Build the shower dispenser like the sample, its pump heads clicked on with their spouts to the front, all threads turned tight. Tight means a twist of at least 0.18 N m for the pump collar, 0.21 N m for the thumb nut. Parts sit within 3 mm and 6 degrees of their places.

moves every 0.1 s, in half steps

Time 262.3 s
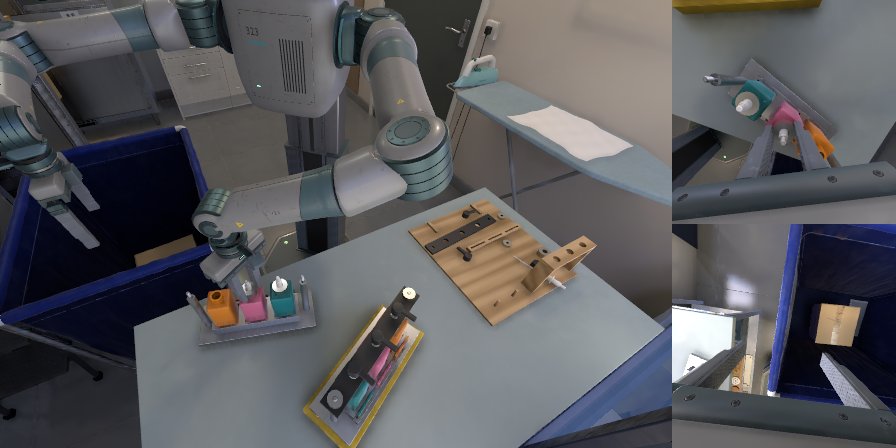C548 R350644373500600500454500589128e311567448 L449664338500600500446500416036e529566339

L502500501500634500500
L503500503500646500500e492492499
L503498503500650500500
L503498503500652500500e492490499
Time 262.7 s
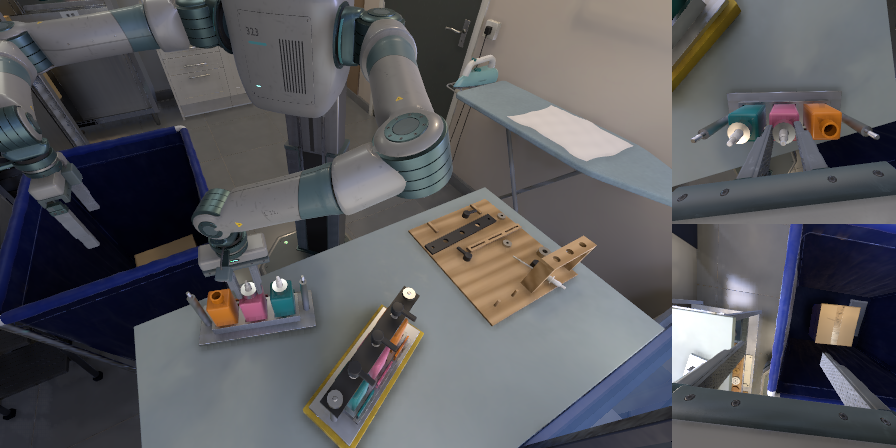C548 R350644373500600500454500589128e311567448 L449664338500600500404500471036e528564339

L503498503500652500500
L503500503500652500500e492490499
L503500503500652500500
L503500503500652500500
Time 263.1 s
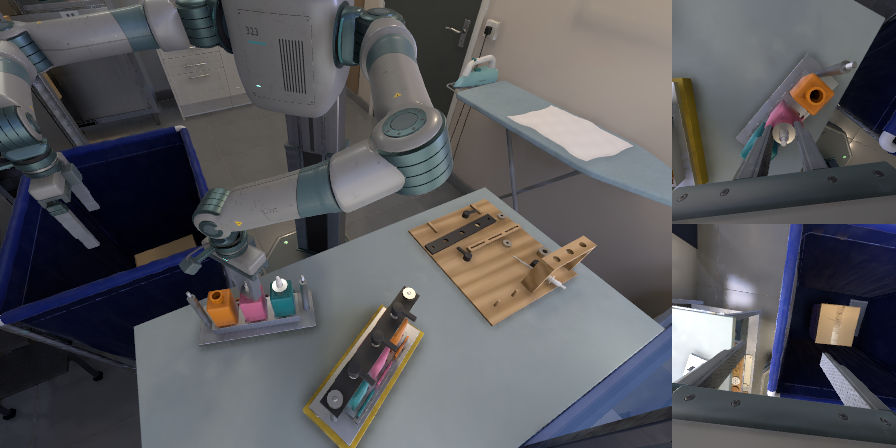C548 R350644373500600500454500589128e311567448 L449664338500600499419500559036e528562339

L503500503500650500500e494498500
L503500503500650500500
L503500503501652498500
L503500503501652498500e492494499
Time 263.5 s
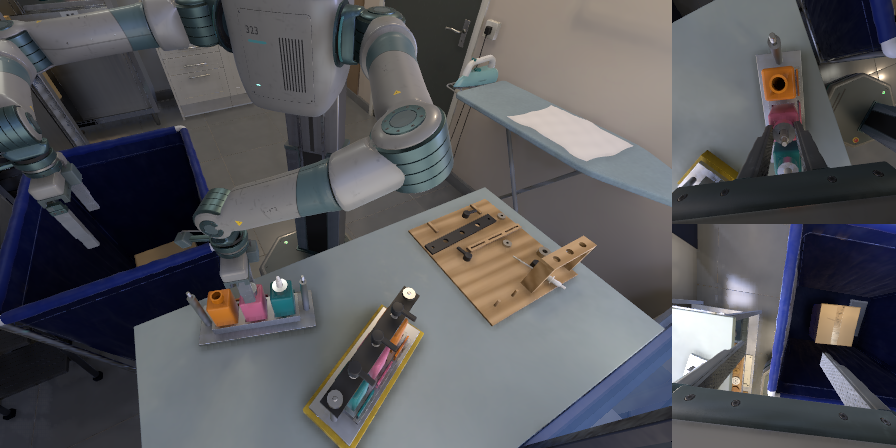C548 R350644373500600500454500589128e311567448 L449664338500600499489501599036e527562339

L503500503503652499500
L503500503503652499500
L503498503502652501500e492494499
L504498501500652500500
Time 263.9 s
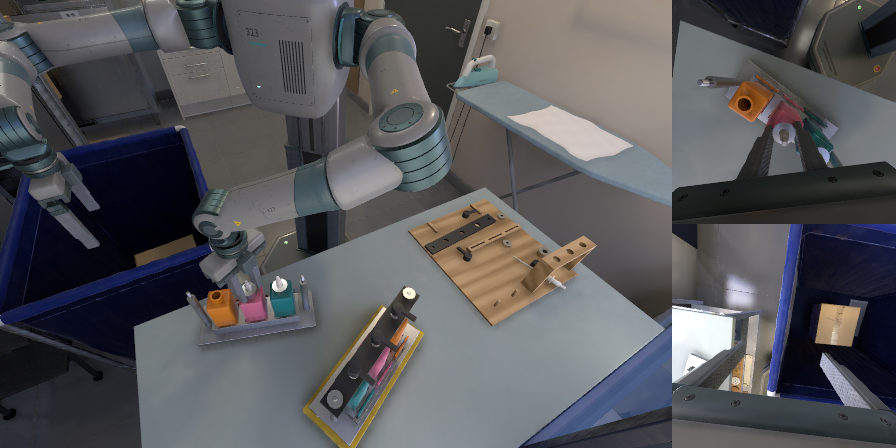C548 R350644373500600500454500589128e311567448 L449665338500600500566500576036e527561339

L504498501500652500500
L503498503500652500500
L503498503501652498500e492498499
L504498501501652498500
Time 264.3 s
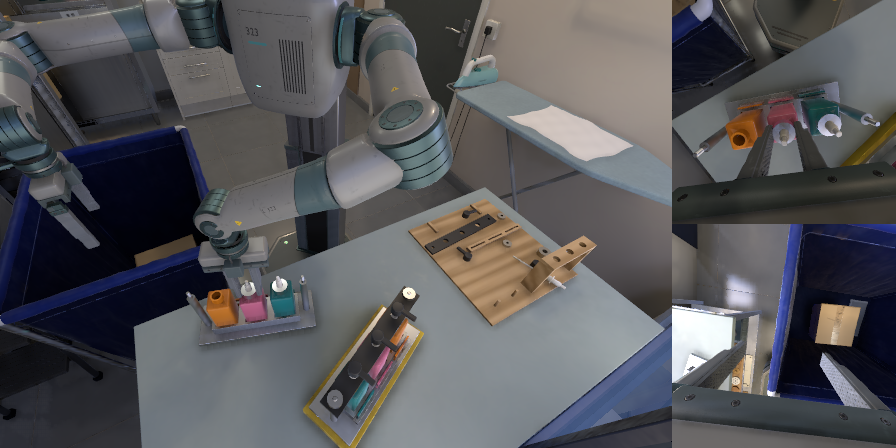C548 R350644373500600500454500589128e311567448 L449665338500600500599500513036e526560339

L502498501501652498500e490496499
L504500501500650500500
Re502502494 L504500501500650500500e494496500
L504498501500646500500
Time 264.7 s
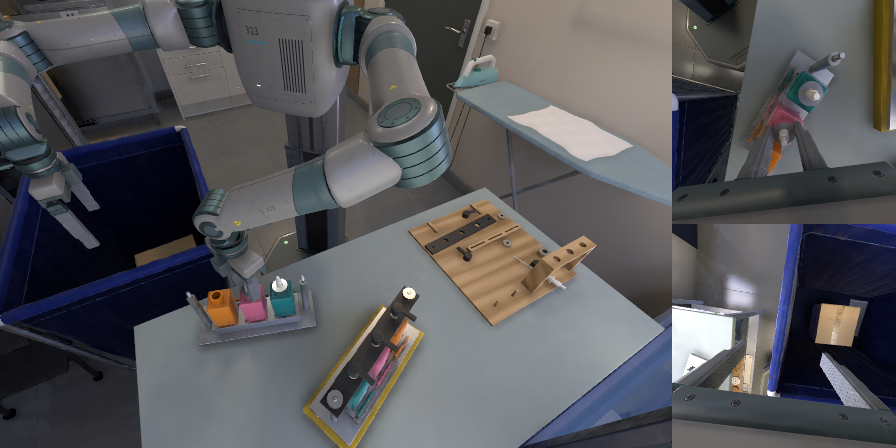C548 R350644373500600500454500589128e311567448 L449665338500600500570500429036e526559339

L504498501500620500500
L504498501500586500500
L502498501500550500500
hold
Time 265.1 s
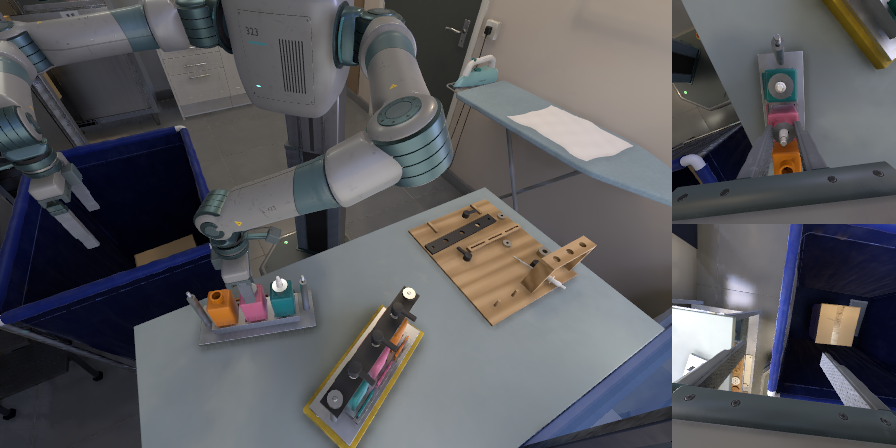C548 R350644373500600500454500589128e311567448 L449665338499600500522500403036e526559339

hold
hold
L503498503
hold
L503498503500498500511
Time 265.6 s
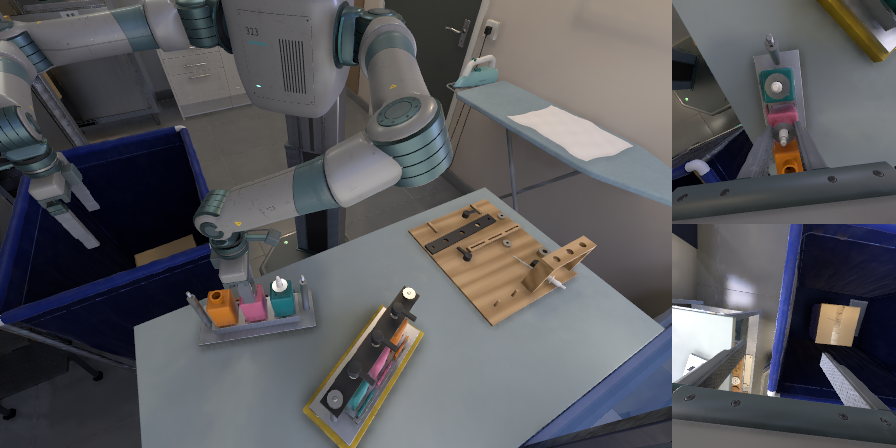C548 R350644373500600500454500589128e311567448 L449665338499600500518500402036e526559339

L504498501501486498500
L504498501501468498500e494502500
L502498501500432500500
L502498501500398500500e496504501
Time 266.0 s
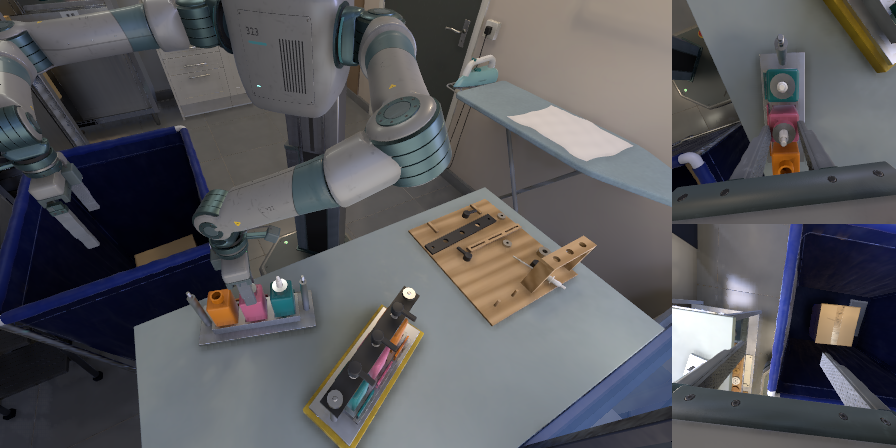C548 R350644373500600500454500589128e311567448 L449665338500600500533500406047e526559339

L502498501500374500500
L504498501500362500500e498506499
L503498503500358500500
L503498503500356500500e498504499
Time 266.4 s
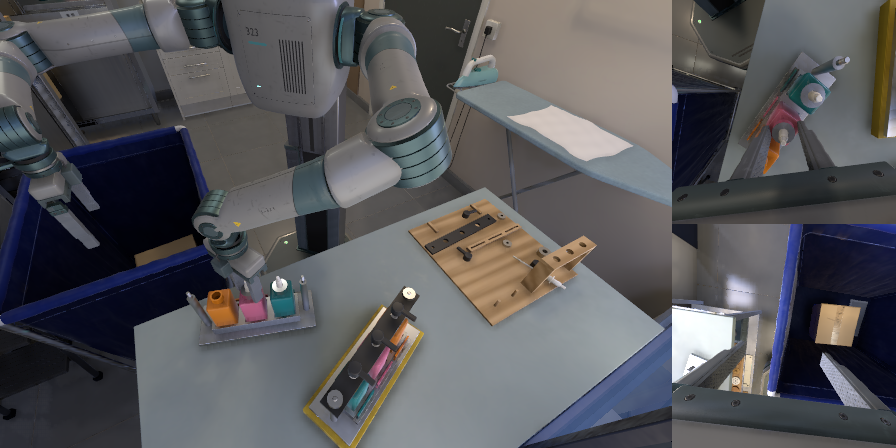C548 R350644373500600500454500589128e311567448 L449665338500600500581500442047e526559339

L503500503500356500500
L502500501500356500500
L502498501500356500500e498504499
L502498501500356500500
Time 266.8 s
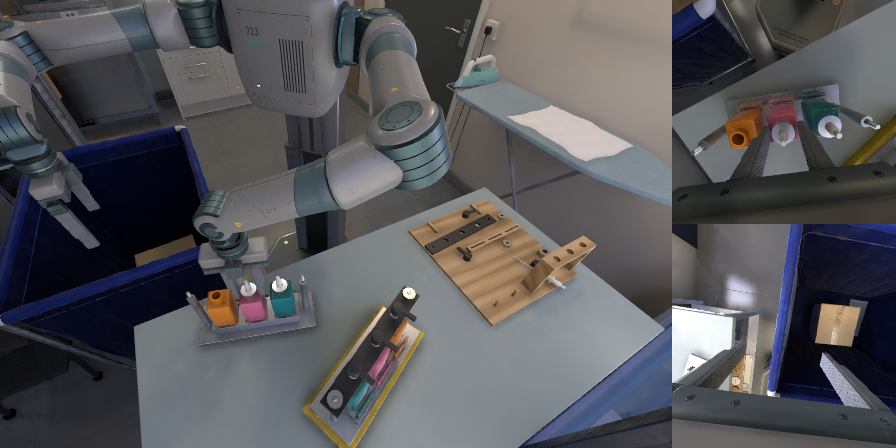C548 R350644373500600500454500589128e311567448 L449665338500600500597500526047e526560339

L502498501498354499500
L503498503500354500500
L503498503500354500500e500506500
L504498501500356500500
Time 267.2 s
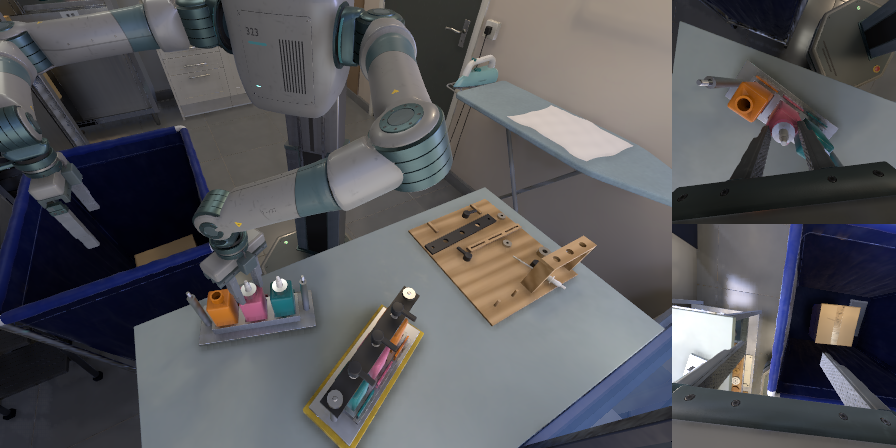C548 R350644373500600500454500589128e311567448 L449665338500600500549500587047e527561339

L502498501500356500500
L502498501500356500500
L502498501500356500500e500508500
L504498501500356500500
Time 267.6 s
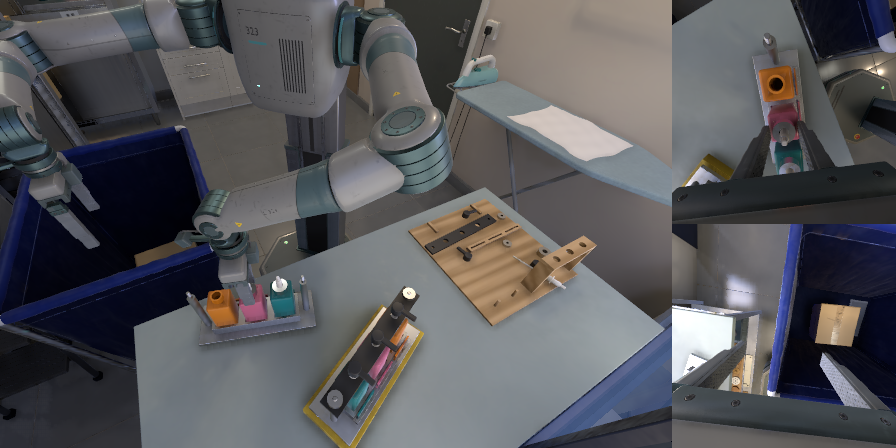C548 R350644373500600500454500589128e311567448 L449665338500600500473500596047e527562339

L503498503500354500500
L503498503500354500500e502512501
L503500503500354500500
L504500501500356500500e502510501
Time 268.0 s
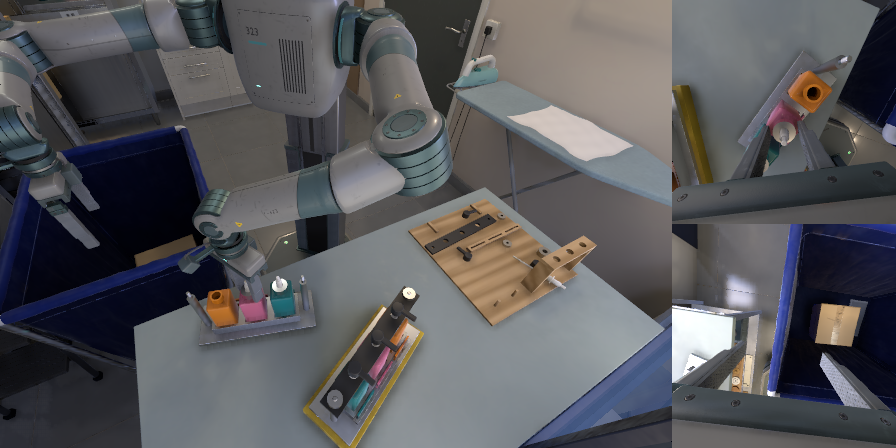C548 R350644373500600500454500589128e311567448 L449665338500600500413500548047e528563339

L502500501500356500500
L502498501500360500500e500506500
L502498501500382500500
L502498501500414500487
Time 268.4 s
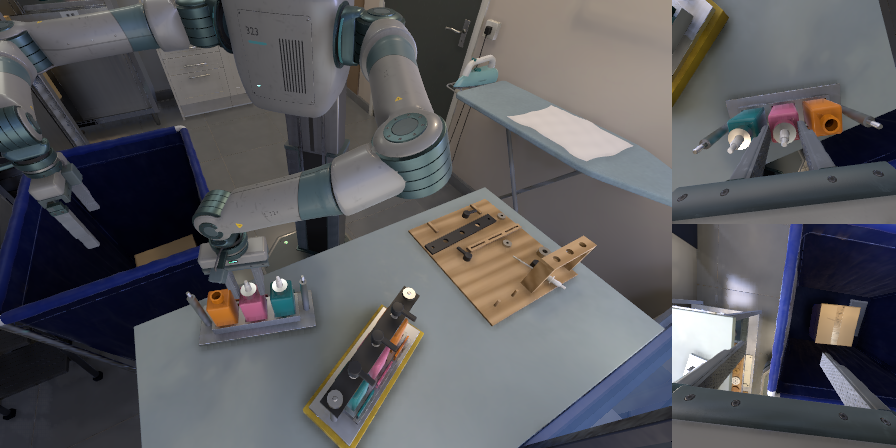C548 R350644373500600500454500589128e311567448 L449665338500600500403500475047e528565339

L501498503500466500500
L503498503499514502500
L503498503499566502500
L503498503500604500500e494494500
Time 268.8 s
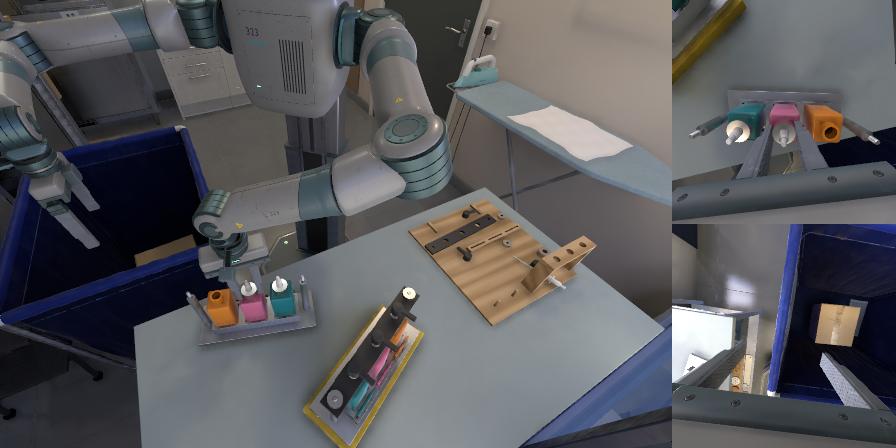C548 R350644373500600500454500589128e311567448 L449665338500600500404500471036e528565339

L501500503500628500496
L501500503500640500500
L501500503500642500500e492492499
L504500501500644500500
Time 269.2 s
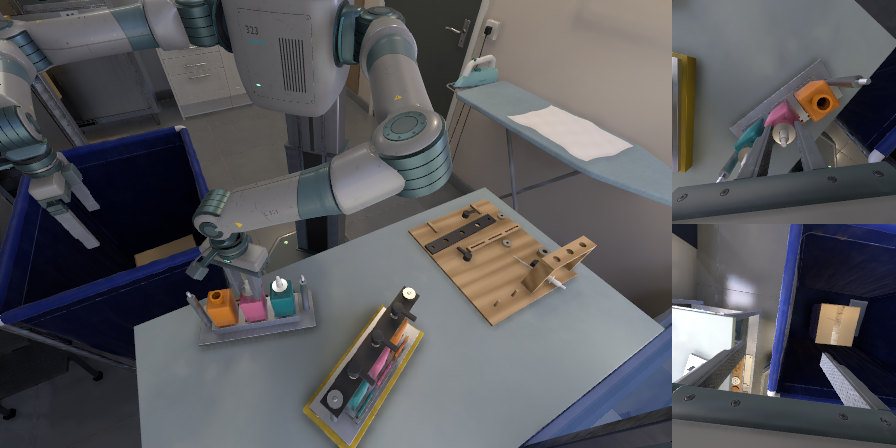C548 R350644373500600500454500589128e311567448 L449665338500600500405500532036e528564339

L504500501500644500500
L504500501500644500500e492492499
L504500501500644500500
L503500503500644500500
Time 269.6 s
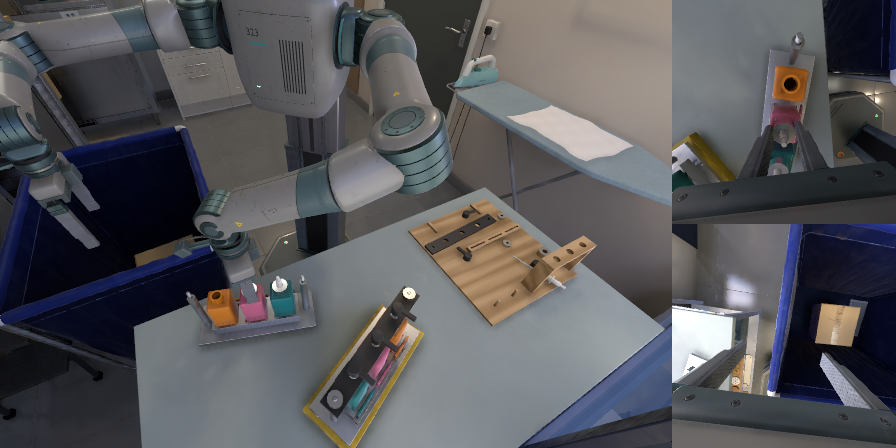C548 R350644373500600500454500589128e311567448 L449665338500600500464500593036e527562339

L503500503501644498500
L504500501501644498500e494496500
L504498501501644498500
L504498501500644500500
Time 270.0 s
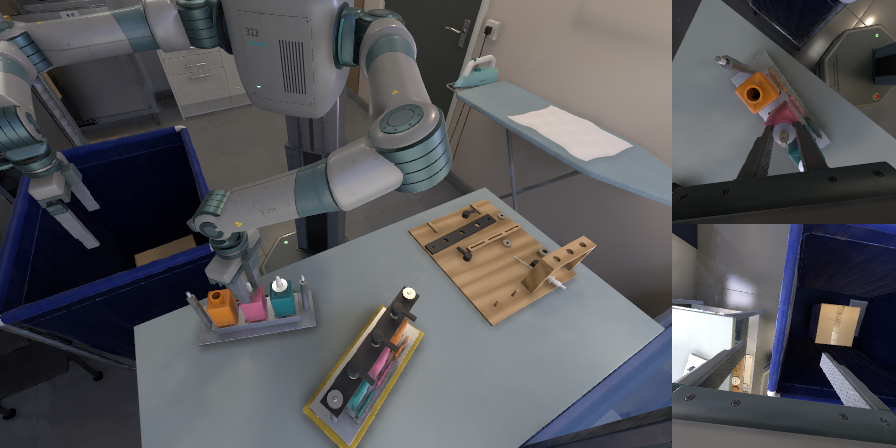C548 R350644373500600500454500589128e311567448 L449665338500600500532500595036e527561339

L503498503500634500500e492494499
L503498503500624500500
L501498504500606500500
L503498505503592499500
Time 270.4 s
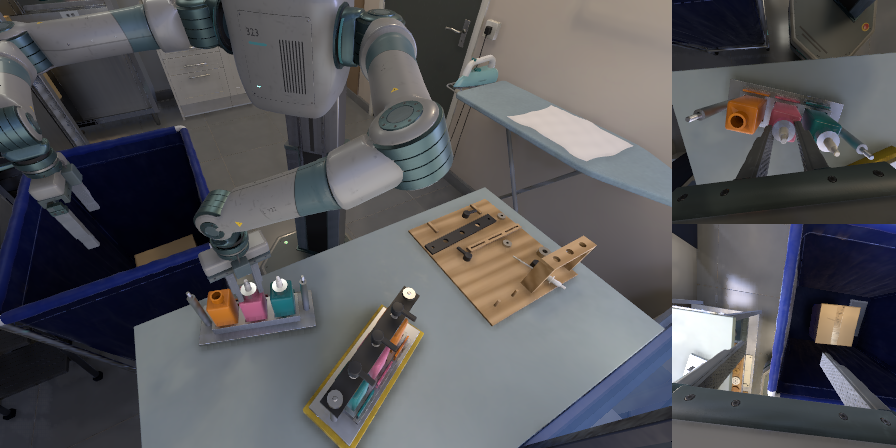C548 R350644373500600500454500589128e311567448 L449665338500600499586501551037e526560339

L503498505503574499500
L503498503503558499500
L503500503500538500500
hold
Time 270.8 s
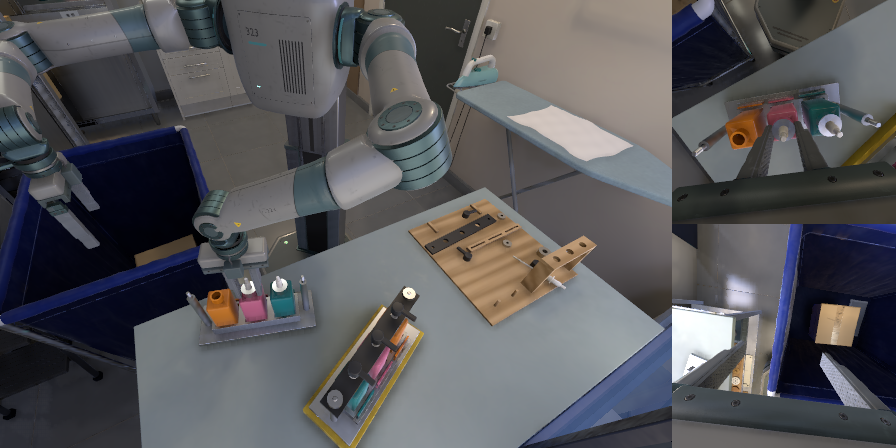C548 R350644373500600500454500589128e311567448 L449665338500600500599500512037e526560339

hold
hold
hold
L503500503500502500513
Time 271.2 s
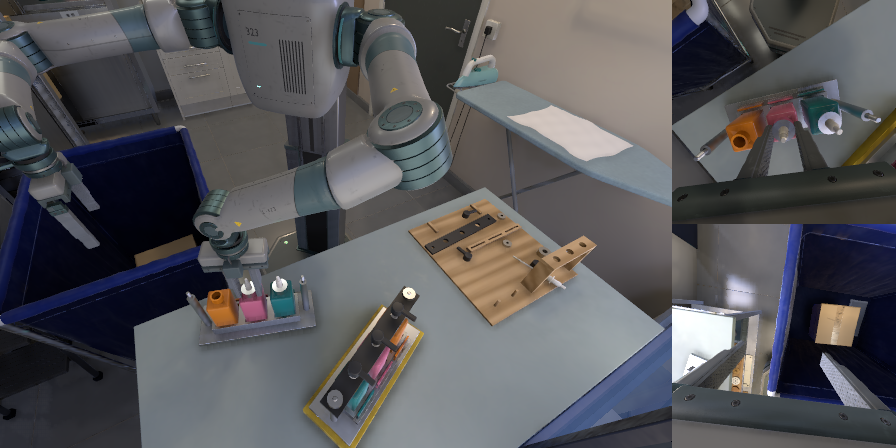C548 R350644373500600500454500589128e311567448 L449665338500600500600500509036e526560339

hold
hold
hold
hold
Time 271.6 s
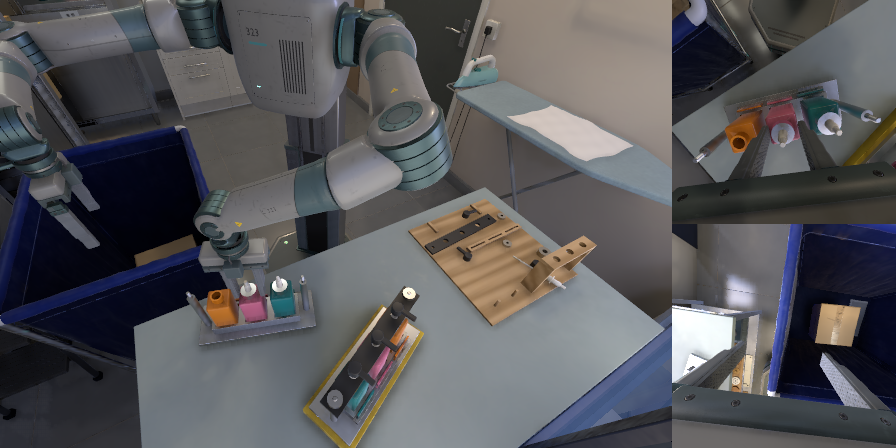C548 R350644373500600500454500589128e311567448 L449665338500600500600500508049e526560339

hold
Re501502496 L502472501e498480499
L504444501e502464501
L508408501500496500500e514438502
L520386502500490500500
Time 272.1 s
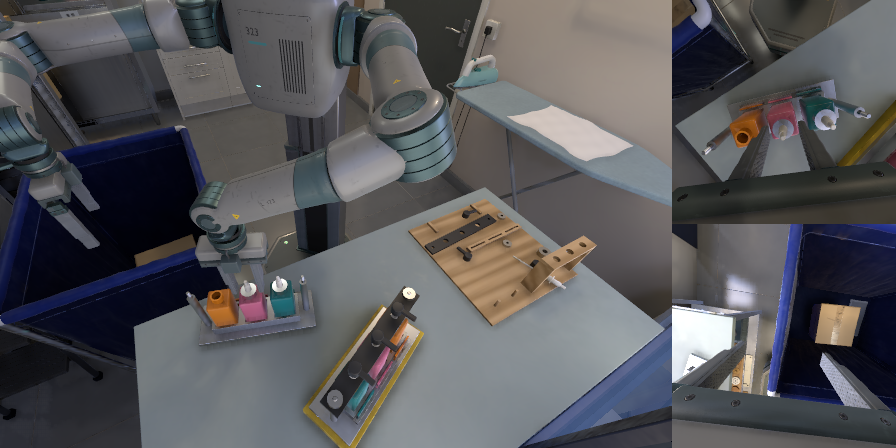C548 R350644373500600500454500589128e311567448 L449659338500600500600500508049e527555339

L554392501502472501500
L592414503502454501478
L623444503502440501500e624464520
L640464504502432501500e632474527
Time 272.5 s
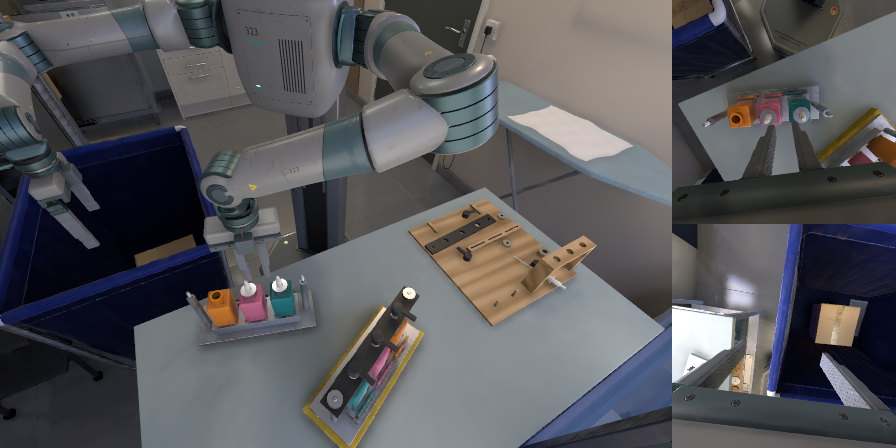C548 R350644373500600500454500589128e311567448 L460644338499600500596501528027e541546340

L648476504502426501500e638482535
L648480504504424501500e644490543
L648480504504424501500e645496552
L647480506502424501500e640496561
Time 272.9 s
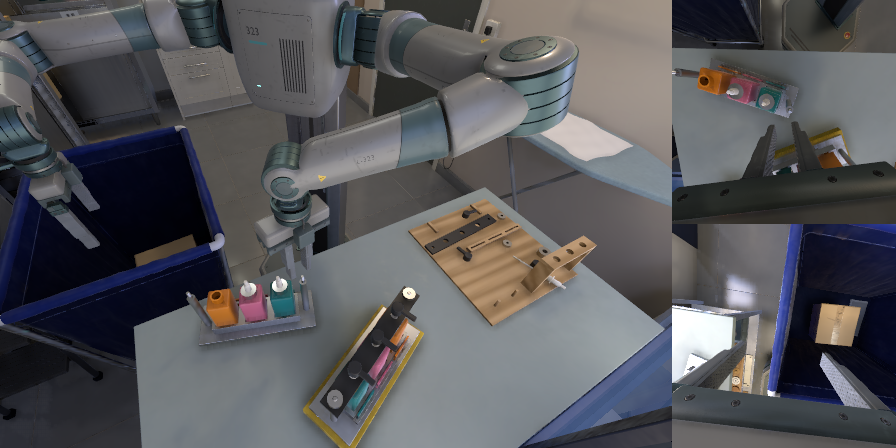C548 R350644373500600500454500589128e311567448 L483640338498600501577501564027e564543347

L649482509503424499500
L648482511503424499500
L647482513502424501500
L646484516502424501500
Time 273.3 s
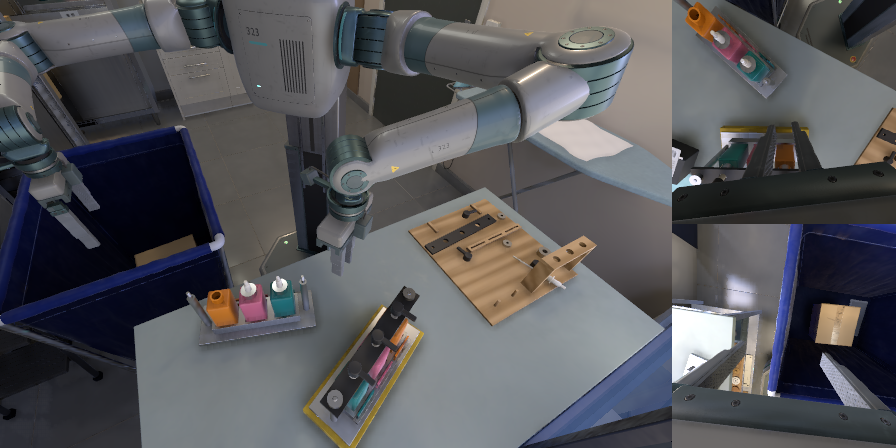C548 R350644373500600500454500589128e311567448 L507638339497600501544500590027e587544359

L646486518502424501500e626520604
L644490522502424501500
L643494526500424500500
L642502528500426500500
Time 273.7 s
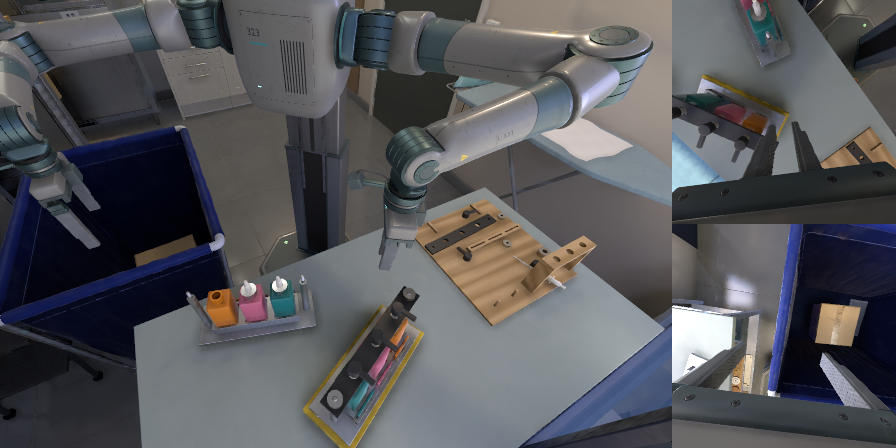C548 R350644373500600500454500589128e311568448 L530636342496600500504500600027e608549377

L639516531500426500500
L638530535500426500500
L635544538500426500500
L632552539500428500500
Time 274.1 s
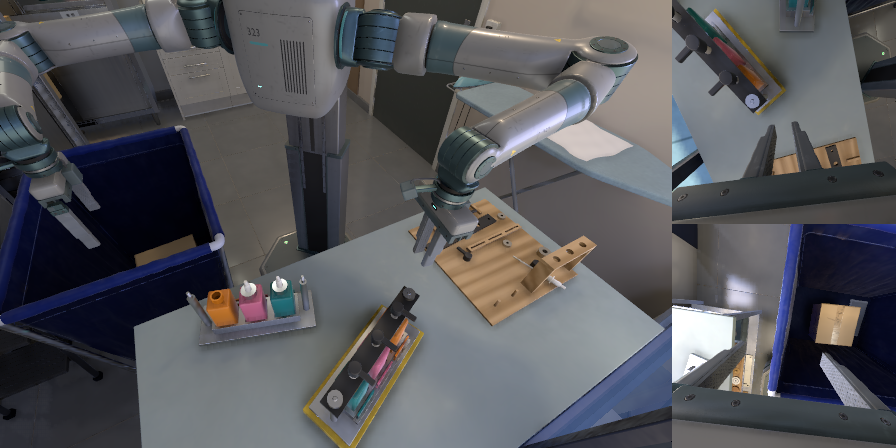C548 R350644373500600500454500589128e311568448 L552640347495600498463500593027e622558398

L630556541500428500500
L630558541498430499500
L630558541498430499500
L632560541498430499500
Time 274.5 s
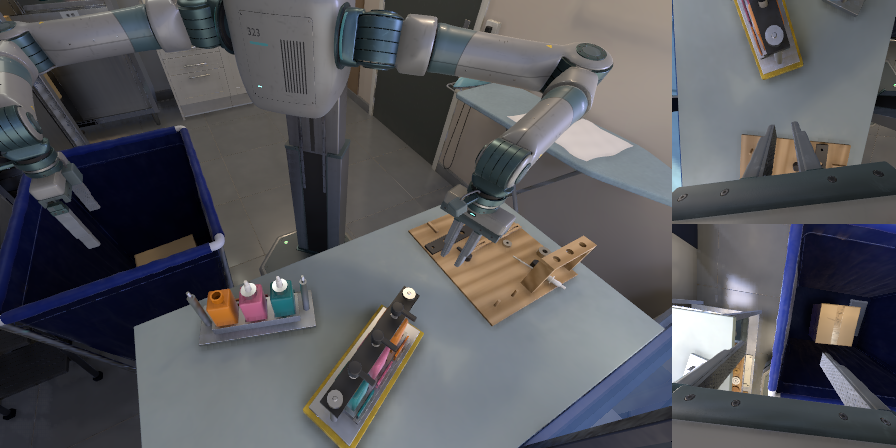C548 R350644373500600500454500589128e311568448 L572649352496600496431500572027e630567419

L630558541498428499500
L629558542498428499500
L629558544498430499500
L629560549498430499500e503526594
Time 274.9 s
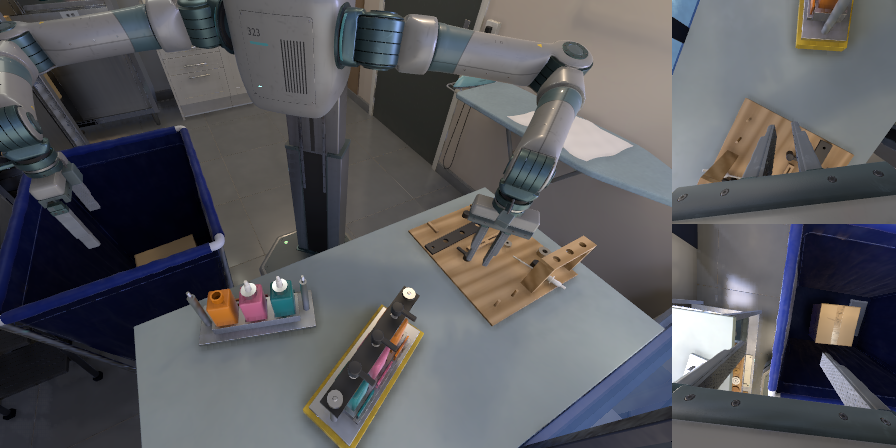C548 R350644373500600500454500589128e311568447 L590658358497600494410500544027e632571436

L628558553498430499500e499530592
L627558556498430499500
L624558560498430499500
L623560561499430497500e492524569
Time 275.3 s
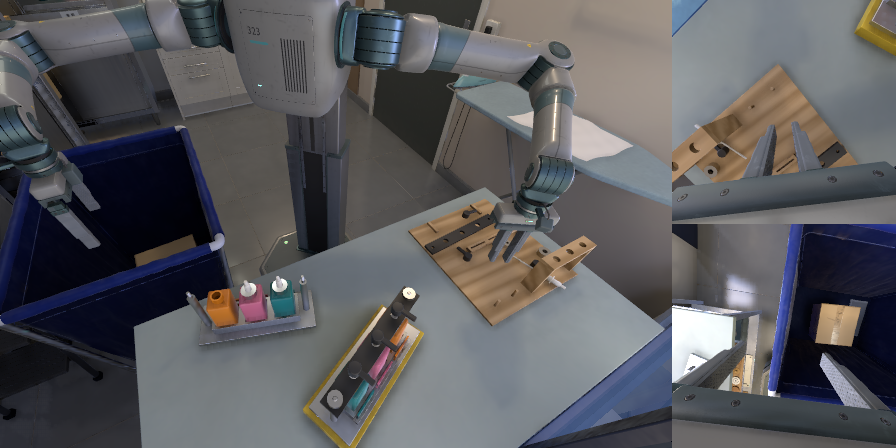C548 R350644373500600500454500589128e311567447 L613668366499600493400500503027e632575451

L623558561499430497500e490528562
L623558561499430497500e488532555
L623556561499432497500
L618556558497434497500
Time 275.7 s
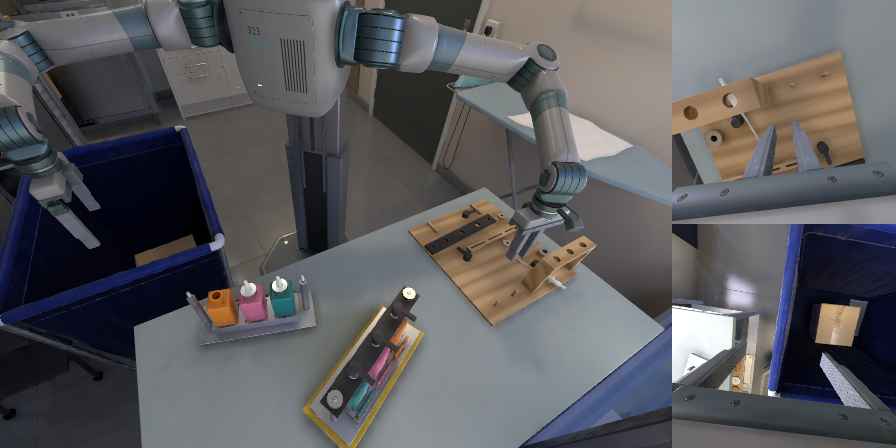C548 R350644373500600500454500589128e311567447 L633678376503600493406500465027e630580460

L601548550497444497500
L579536541498454499500
L550520527498472499500e494518511
hold
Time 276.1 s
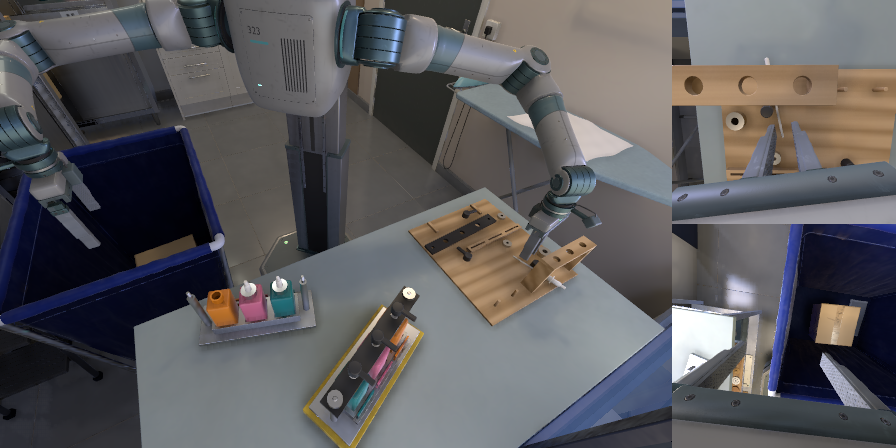C548 R350644373500600500454500589128e311567447 L647685382505600493419500441027e629583464

hold
L503500505501498498500
hold
L499498502
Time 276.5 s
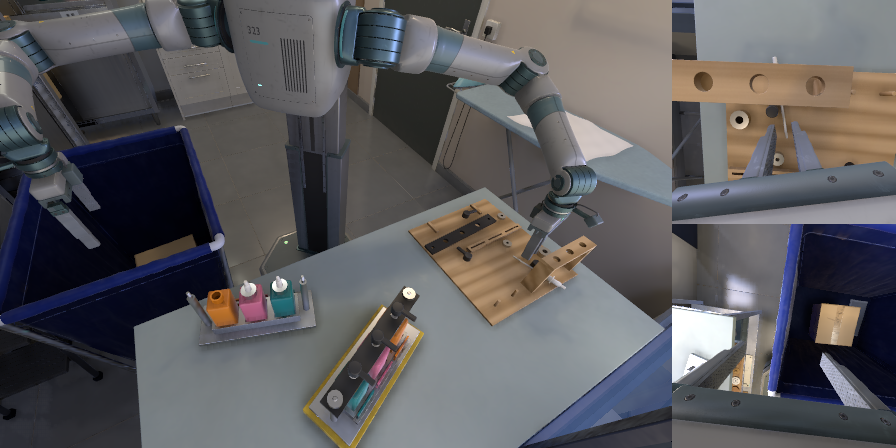C548 R350644373500600500454500589128e311567447 L648685383506600493421500439027e629584464

hold
L499500502
L499512502
L499526502
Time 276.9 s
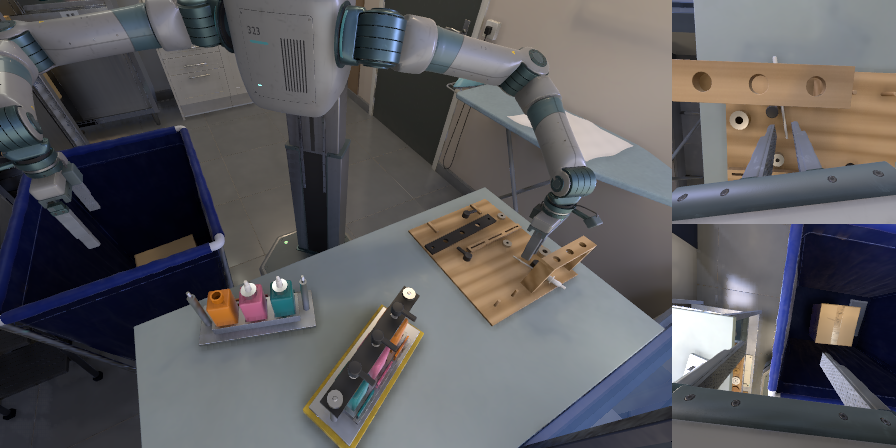C548 R350644372500600500454500589128e311567447 L648686383506600493421500439027e629584464

L499538502
L499546502498500499500
L499544502
L499536504e496522492
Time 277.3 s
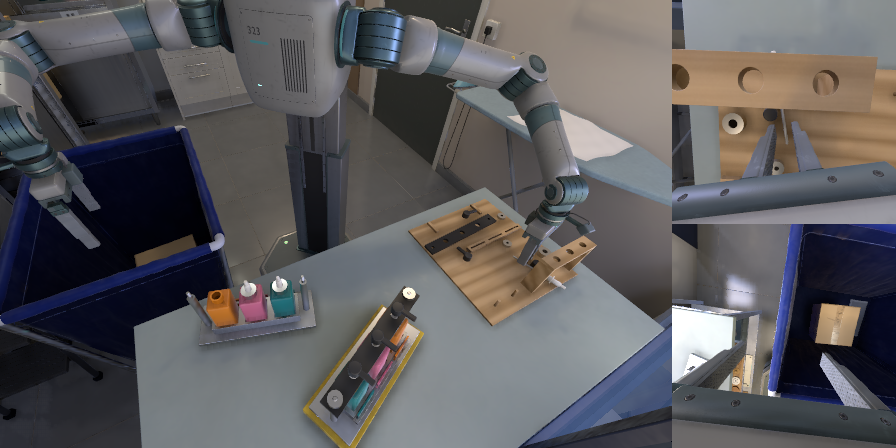C548 R350644372500600500454500589128e311567447 L648694383506600493421500439027e629586462

L497522501
hold
hold
L499498502500500500473
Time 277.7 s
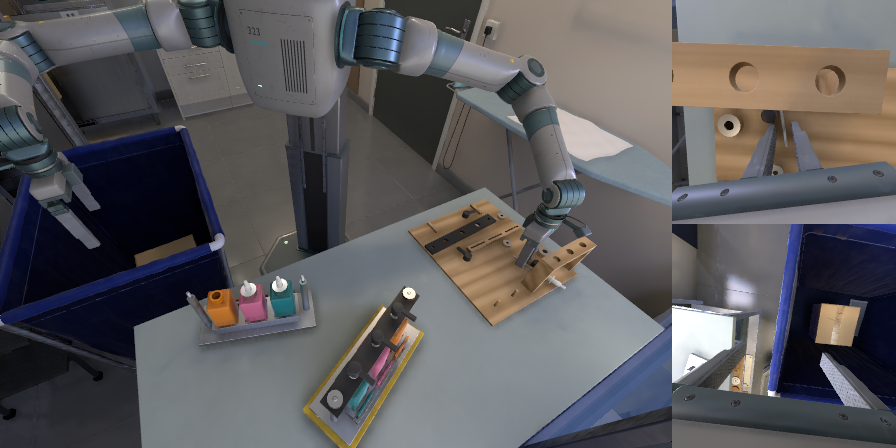C548 R350644373500600500454500589128e311567447 L648696383506600492421500439027e628588461

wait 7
L497498503
hold
hold
L497498503
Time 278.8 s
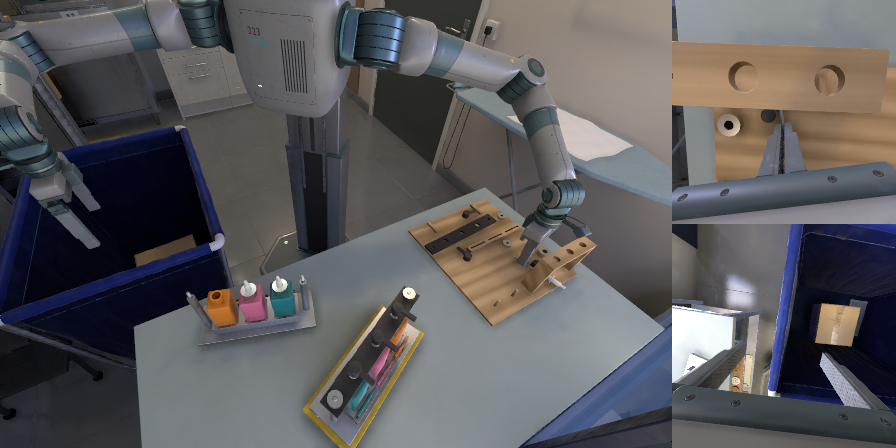C548 R350644372500600500454500589128e311567447 L648696383506600493421500439004e628588461

hold
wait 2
L499482502
L499468502
L496458507
